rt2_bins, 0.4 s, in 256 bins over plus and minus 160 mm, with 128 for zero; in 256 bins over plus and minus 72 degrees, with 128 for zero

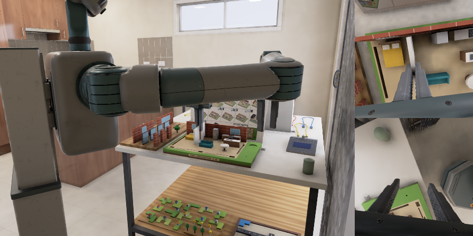R 704 -170 178, 0 0 -100, -100 -7 0, 66. L 649 225 82, 5 3 -100, 56 -83 0, 7. Base. Camera -97 -874 478, 47 85 -25, 87 -49 -2

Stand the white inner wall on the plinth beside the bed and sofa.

0 128 128 128 128 128 128 124 131 130 123 125 132 128 255 128 128 128
